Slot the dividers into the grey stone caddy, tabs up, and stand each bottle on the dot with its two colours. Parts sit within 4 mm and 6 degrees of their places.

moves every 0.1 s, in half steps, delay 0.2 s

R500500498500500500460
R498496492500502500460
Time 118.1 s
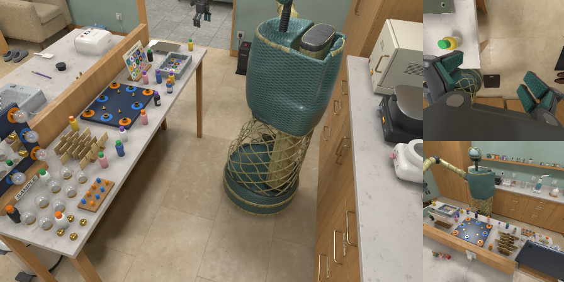C544 R492715766500600500555500584112e608630777

R497494480500504500460
R491494458500508500460
R484496433500512500460
R479498411500516500460
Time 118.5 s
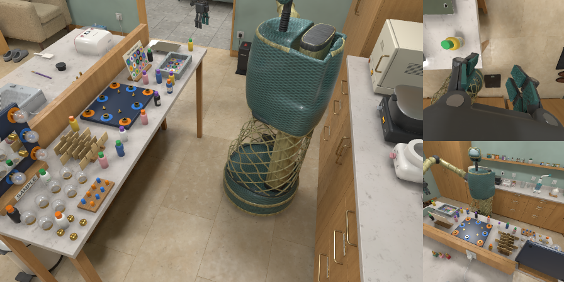C544 R491714762500600500557500582056e607628776

R477498397500518500500
R478498389500520500500
R476500387500522500500
R476500389500522500500e441460456
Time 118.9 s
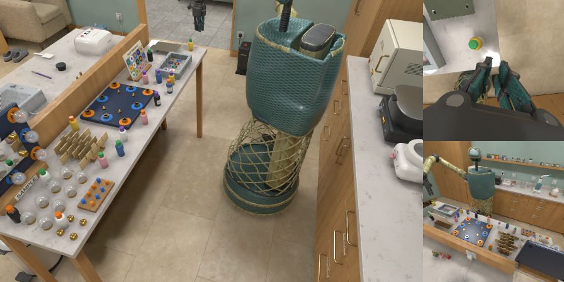C544 R486714741500600500568500574016e598622771

R476500389498520500500e442460452
R476498387498520500500
R476498387498522500500
R476500389498522502500
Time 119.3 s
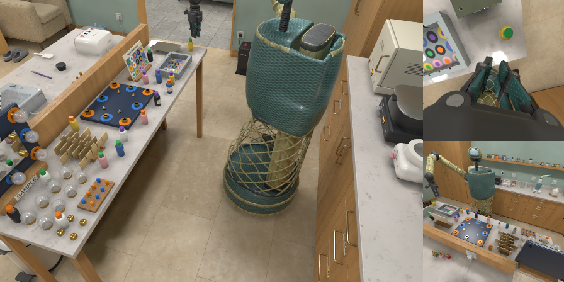C544 R481714717501600501578499562016e585613760

R476500389500522502500
R478498389500520500500e438468434
R478498389498520500500e438470430
R476500387498522500500e440474430
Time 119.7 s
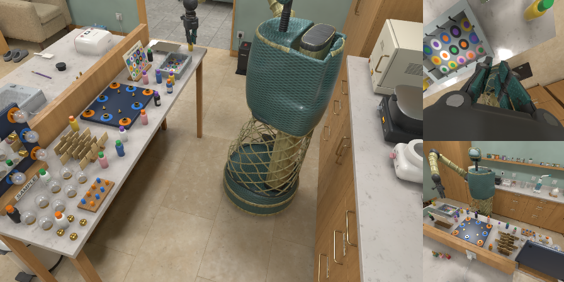C544 R476714694500600501587499549016e571606747

R476500389498522500500e440476426
R476500389498520502500e445478422
R476498389500520502500e447480420
R476498389500520500500e447484418
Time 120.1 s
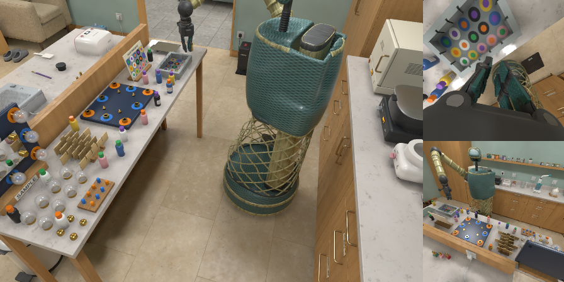C544 R471714670500600500594499534016e558601731

R476500389498522500500e449486416
R476500389498522500500e455488414
R478500389500520502500e457490411
R478498389500520502500e459494411
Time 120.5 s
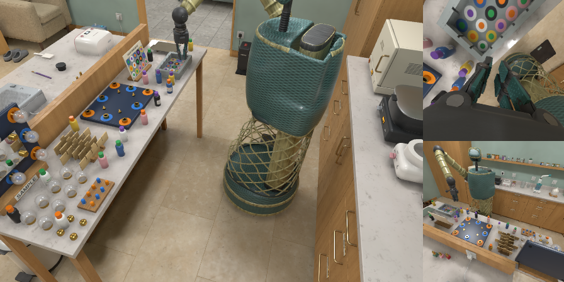C544 R466714646501600500598499518016e547598712

R478498389498520500500e461496409
R476500391498522500500e461504417
R476500389498522502500e450528442
R477500393500520502500e443546466
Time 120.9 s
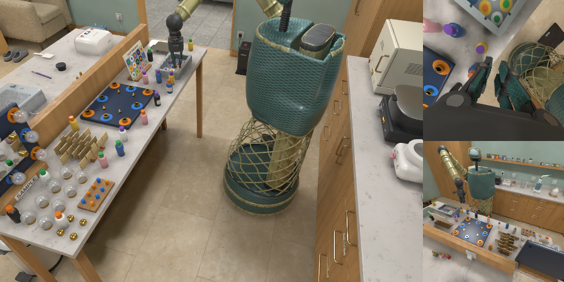C544 R461714622501600500600499503016e538597692

R479500401500518500500e449544460
R481502415498516500500e457538463
R486500430498514502500e467530469
R491498454498510502500e479520479
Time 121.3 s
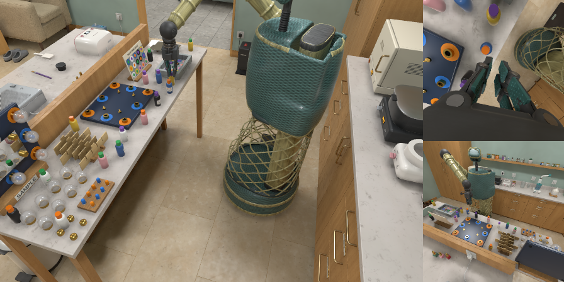C544 R456714601501600501599499489016e527606683

R495500476e486516492
R496500490500502500500e488518506
R500504498e488518514
Re492512514
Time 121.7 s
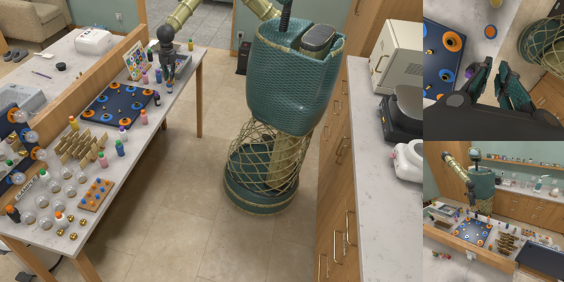C544 R455714594500600500599500484016e523610681

hold
hold
hold
B500500504
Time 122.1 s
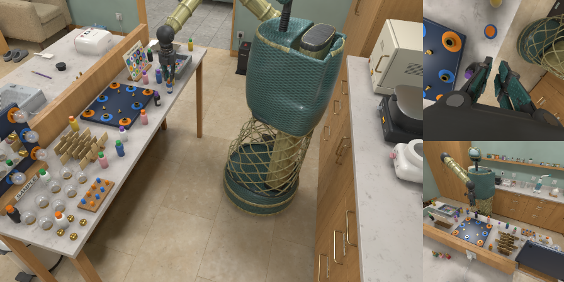C544 R455714594500600500599500484016e522612683

B500500510
B500500517
B500500523
R500500498 B500500529
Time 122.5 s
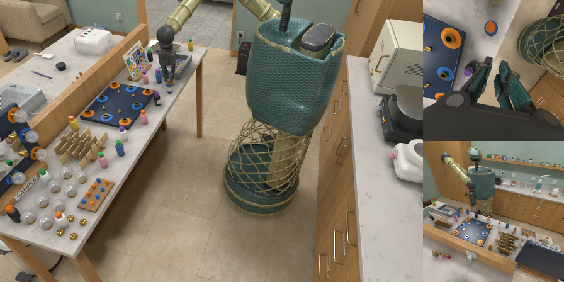C544 R455714590500600500599500487016e520612680

B500500536
R500500498 B500500542
B500500548
R500500498 B500500553
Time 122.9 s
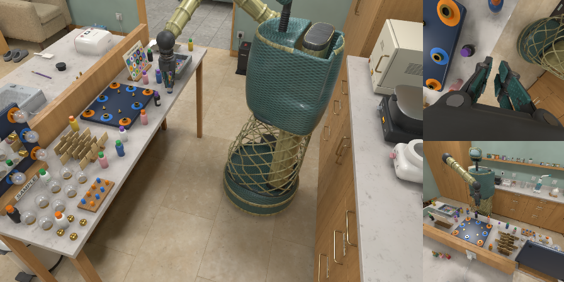C544 R458714574500600500600500497016e513612671

B500500558
B500500563
R501500498 B500500567
B500500571
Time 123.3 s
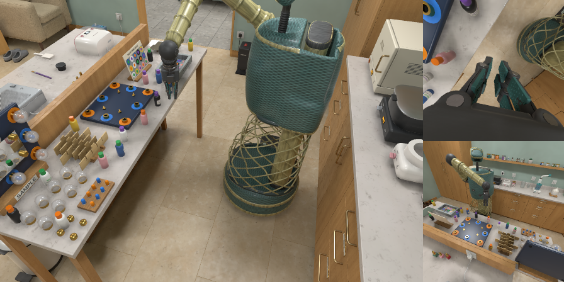C544 R466714548500600500599500514016e504612653

B500500575
B500500579
B500500581
B500500583
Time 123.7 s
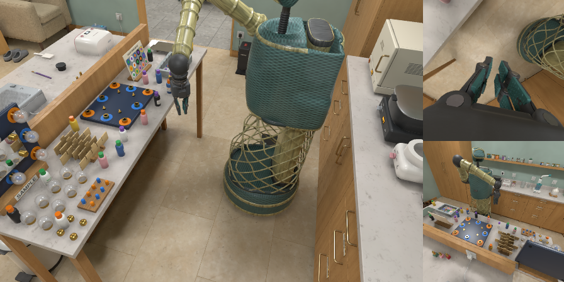C544 R482714518500600500594500535016e496612629

B500500584
B500500585
B500500586
B500500586
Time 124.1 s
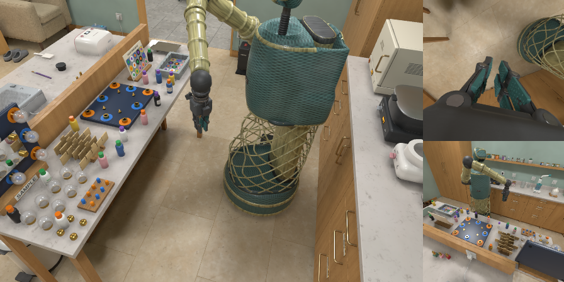C544 R508714489500600501582500558016e494612600

B500500586
B500500585
B500500583
B500500581
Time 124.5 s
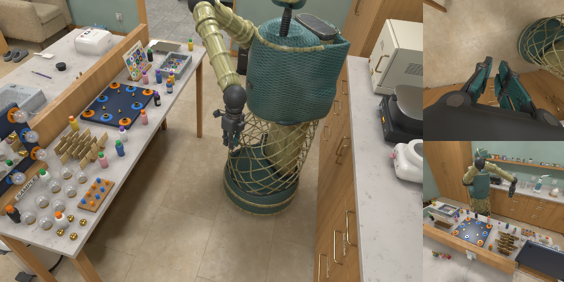C544 R542714468500600501564500577016e500612571

B500500579
B500500576
B500500572
B500500568
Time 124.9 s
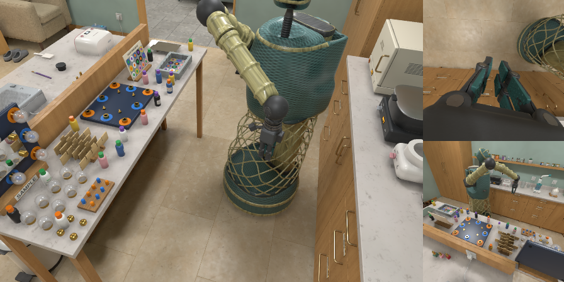C544 R577714456500600501544500590016e512612547

B500500564
B500500560
B500500555
B500500549
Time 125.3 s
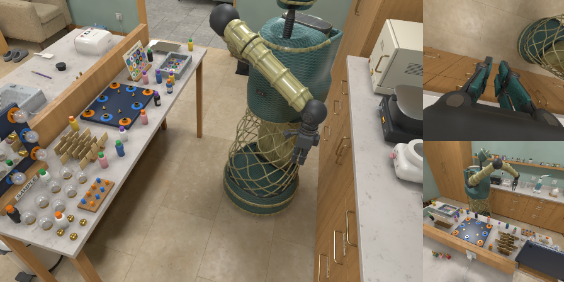C544 R606714453500600500526500596016e525612529

B500500543
R498498500 B500500537
B500500531
B500500525
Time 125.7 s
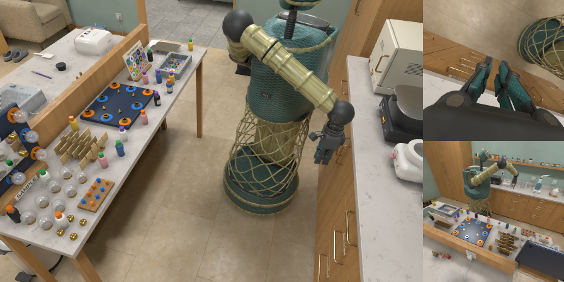C544 R627714454499600500513500599016e536612519

B500500518
R496500500 B500500511
B500500505
B503500501
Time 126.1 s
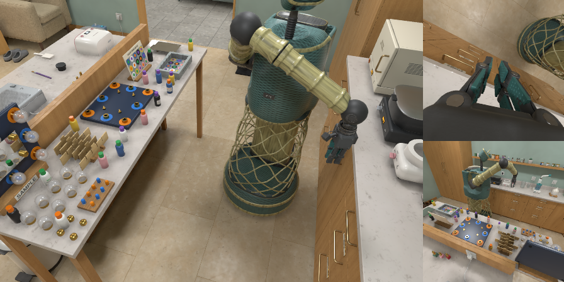C544 R636714455499600500508500600016e541612515

B509500500
B517500500
B524500500
B531500499
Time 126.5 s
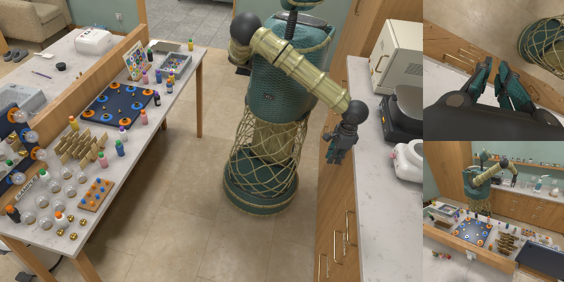C544 R634714452500600500507500600016e540612511

R500500500 B537500500
B544500500
B550500500
B555500500
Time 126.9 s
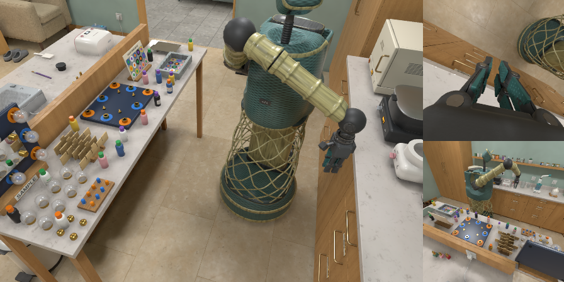C544 R627714438500600500507500600016e532612498

B560500500
B564500500
B567500501
B570500501
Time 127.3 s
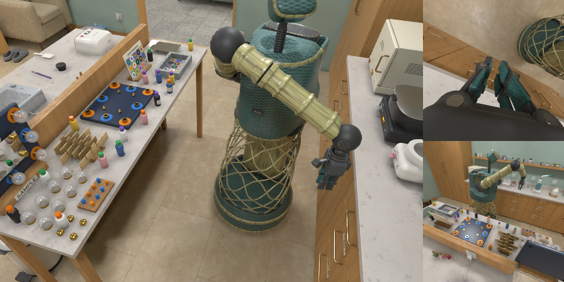C544 R615714416500600500507500600016e520612475

B572500500
B573500500
B573500500
B572500501
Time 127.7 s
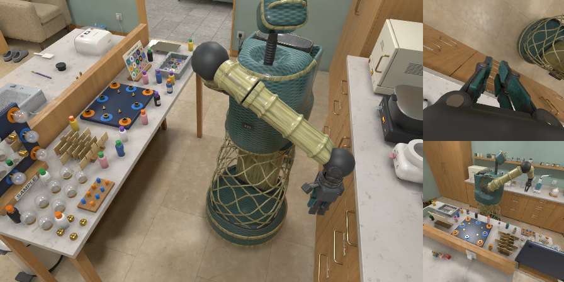C544 R601714389500600500507500600016e506612448

B571500501
B570500500
B567500500
B564500500
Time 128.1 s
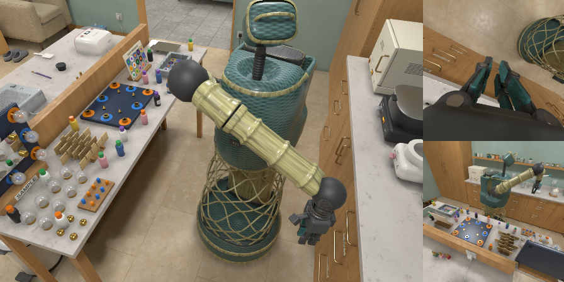C544 R586714362500600500507500600016e492612421

B560500500
B555500500
B549500501
B543500501
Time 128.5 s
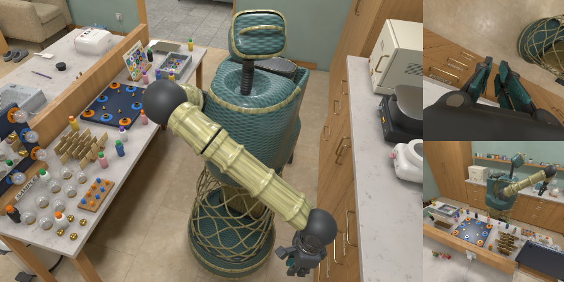C544 R574714339500600500507500600016e480612398

B537500500
B531500500
B524500500
B517500500
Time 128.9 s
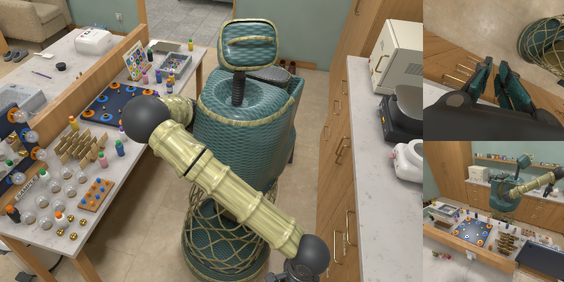C544 R567714324500600500507500600016e472612384

B509500500
B503500499
B500500495
B500500489
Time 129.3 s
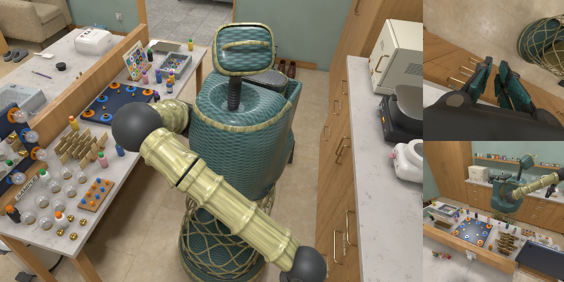C544 R564714320500600500507500600016e470612379

B500500482
B500500476
B499500469
B499500463
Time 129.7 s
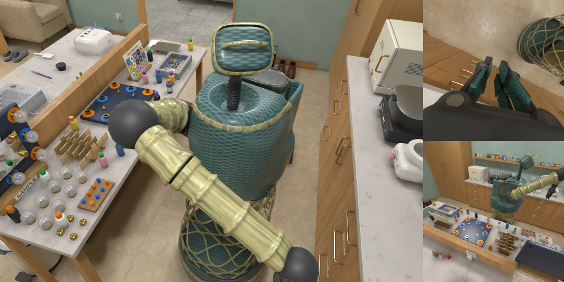C544 R557714319500600500512500599016e465612383

R498500500 B500500458
B500500453
R498500500 B500500447
B500500442
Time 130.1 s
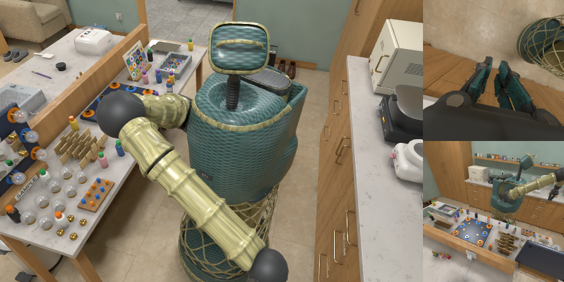C544 R538714318500600500524500597016e455612392

B500500438
R498500500 B500500434
B500500430
B500500426
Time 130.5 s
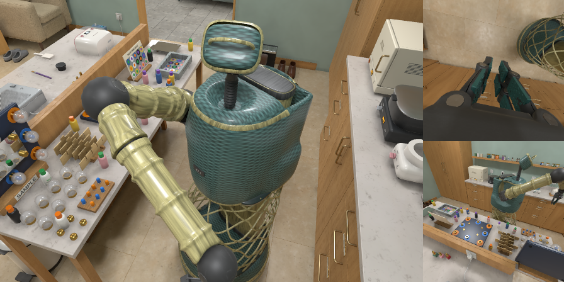C544 R510714320500600500541500591016e441612409

B500500422
B500500419
B500500418
B500500417
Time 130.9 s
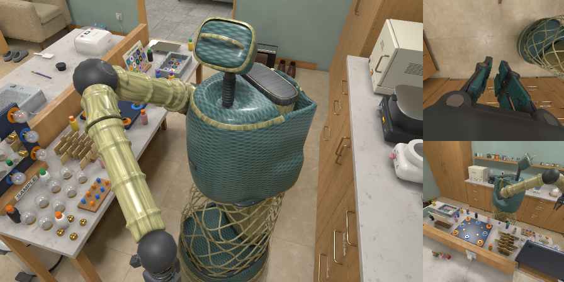C544 R475714331500600500561500579016e429612432

B500500415
B500500413
B500500413
B500500414
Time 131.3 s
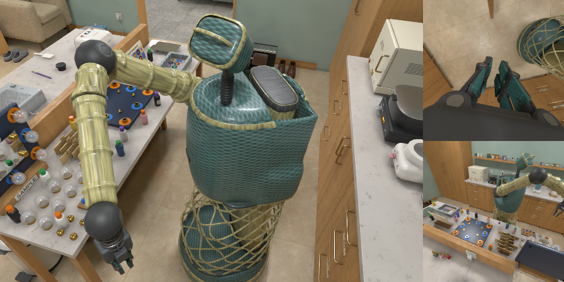C544 R442714351500600500579500561016e423612461

B500500415
B500500415
B500500416
B500500418
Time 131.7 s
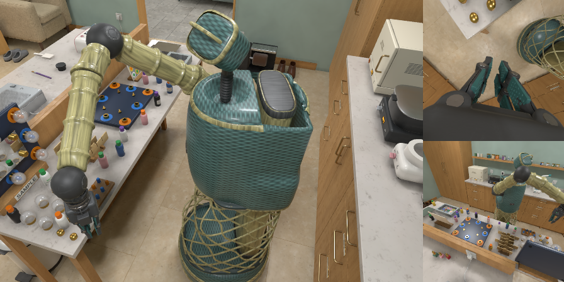C544 R414714379500600500592500539016e423612490

B500500421
B500500425
B500500428
B500500431
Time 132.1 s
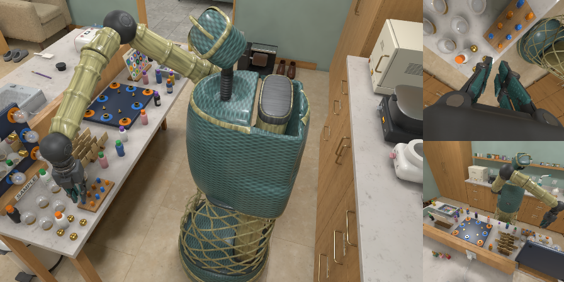C544 R395714411500600500599500517016e431612516

B500500435
B500500440
B500500445
B500500450
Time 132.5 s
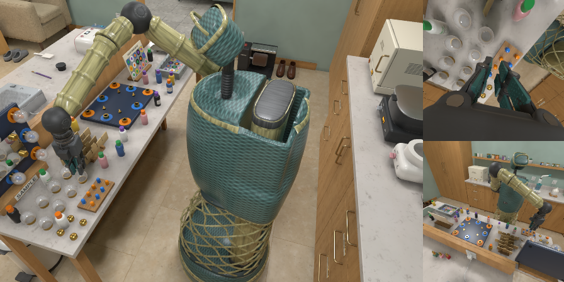C544 R386714439500600500600500497016e441612536

B500500455
R500500498 B500500460
B500500466
B500500473
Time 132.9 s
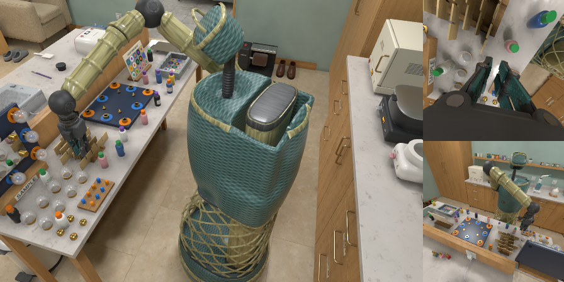C544 R383714461500600500599500483016e451612549

B500500479
R500500498 B500500485
R500500496 B500500491
hold
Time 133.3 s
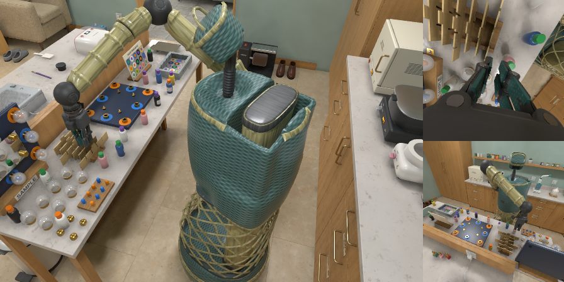C544 R382714471500600500597500477016e456612554

hold
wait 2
E494499
E473494
E441487
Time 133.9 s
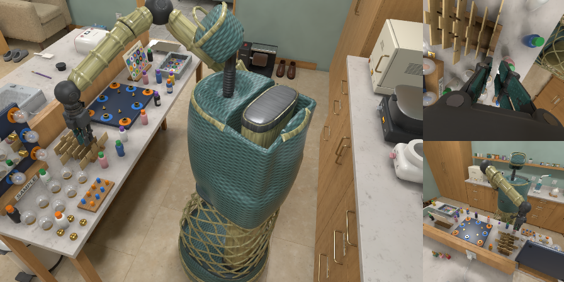C544 R382714471500600500597500476016e457612554

E410481
E391477
E392477
E413481
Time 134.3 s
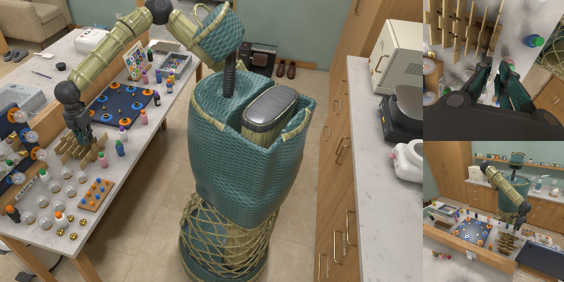C544 R382714471500600500597500476016e457612554

hold
hold
hold
hold
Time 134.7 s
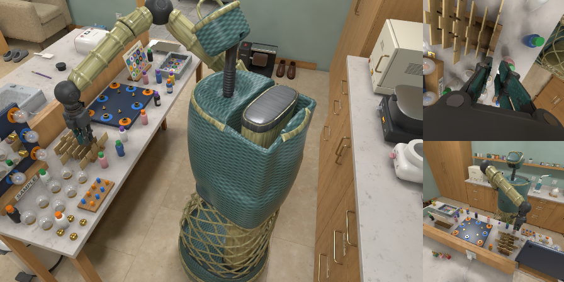C544 R382714471500600500597500476016e457612554

hold
hold
hold
R497510505
R491522515500502500500
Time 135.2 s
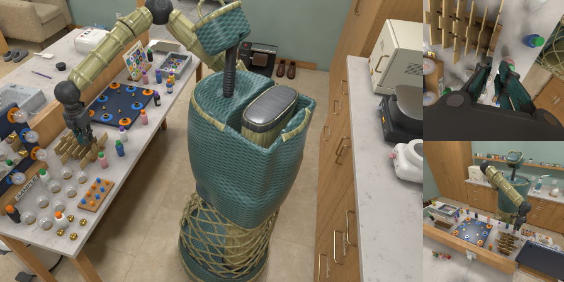C544 R382714471500600500597500476016e457612554

R486532521
R486538524500502500500
R489536519500502500500
R493526513
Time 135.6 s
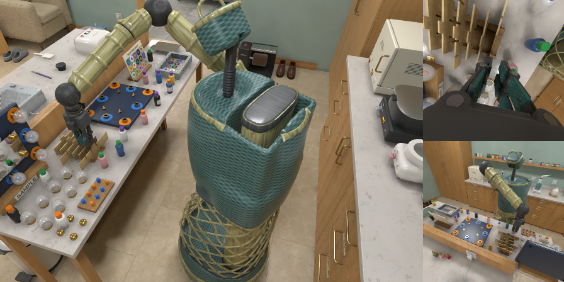C544 R380721475500600500597500475016e455615556

R495514507
R498506504
R500502500
hold
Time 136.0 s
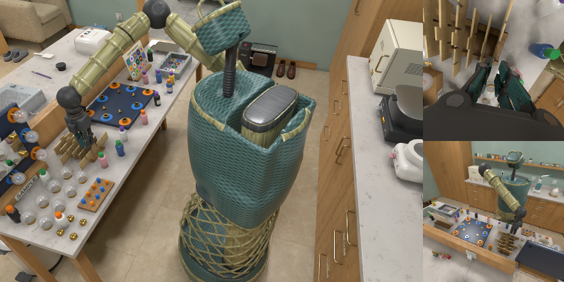C544 R379724477500600500597500474016e453617557

hold
R500500500500502500500
hold
hold
R500518503
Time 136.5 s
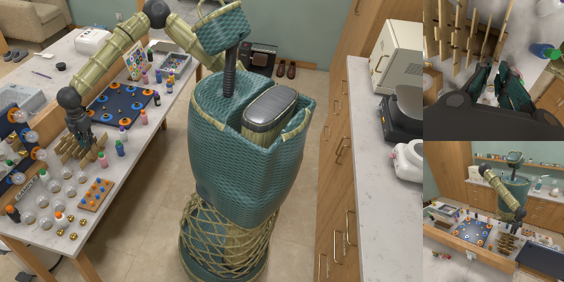C544 R379725477500600500596500474016e453617557

R498536504e492510496
R500552503500502500500e488514491
R500554500
R502546499
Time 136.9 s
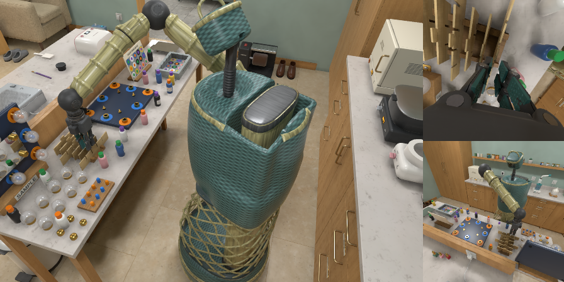C544 R378730478500600500596500473016e452619556

R500532500
R501516502
hold
hold
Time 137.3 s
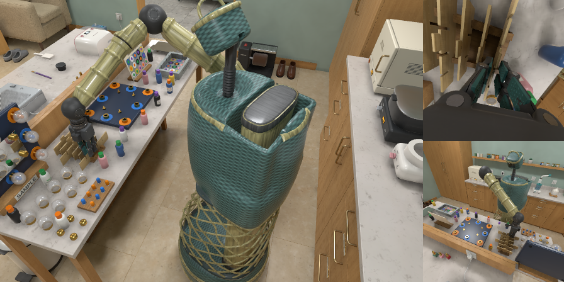C544 R378739478501600500596499473016e449623556

hold
R499500498500500500484
hold
R500500500
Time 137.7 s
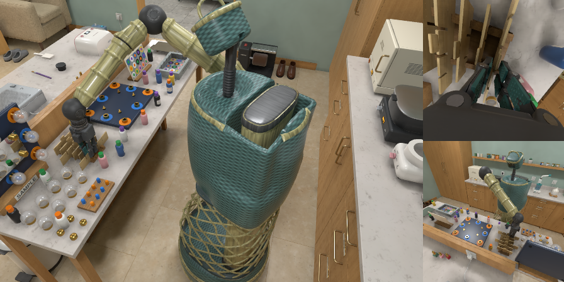C544 R378739478500600500596500473012e449623556

hold
R500496500
R500478500
R500458500
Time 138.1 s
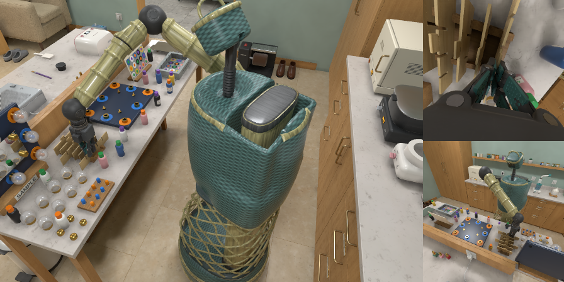C544 R378739477500600500596500473003e449623556

R501432502e522468505
R501416502e529460508
R506408511500500500500e534460517
R509412524e537464527
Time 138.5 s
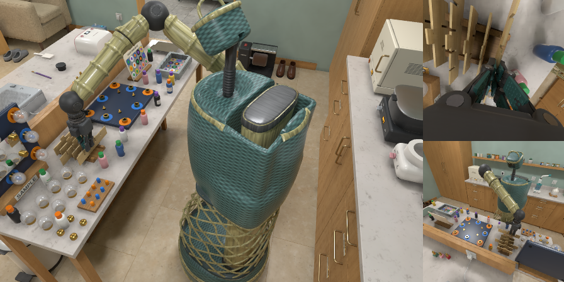C544 R378725478500600500596500473003e454617557

R517426550e543466545
R525446574e548470561
R530470593e550478573
R535490605
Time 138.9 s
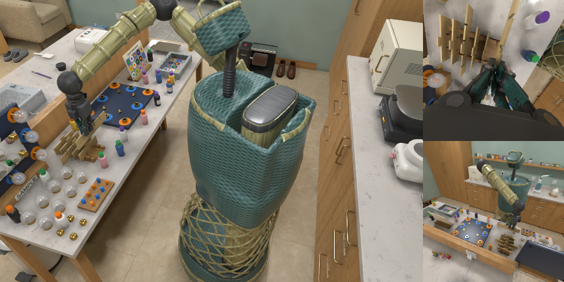C544 R382710488500600500596500473003e463609566

R536500610
R536502610502500499500
R537500608e558494574
R537500608e562494568
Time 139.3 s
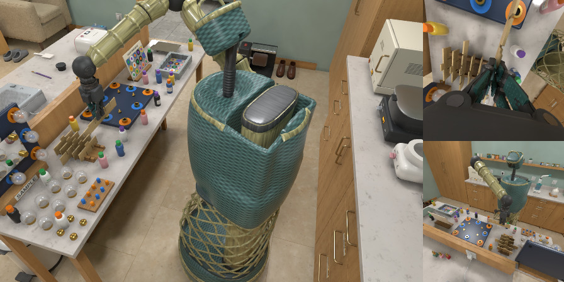C544 R389709511500600500596500473003e474608585

R536498610
R536500610
R536500610502500499500
R536500610
